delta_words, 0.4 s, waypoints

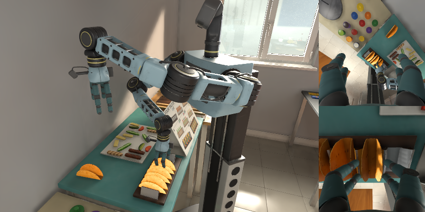R 24 713 880, 0 100 0, 33 0 95, 52, tips 19 -35 131, 19 34 131, -19 34 131, -19 -35 131. L -203 308 698, 0 100 0, -39 0 92, 112, tips 19 66 131, 19 -66 131, -19 -66 131, -19 66 131. Base. Camera 1629, 0 42 91, 100 -1 0

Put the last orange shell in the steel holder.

R left 1 up 16 open 1t500499500i500501500m500501500r500499500 L right 0 B500500500
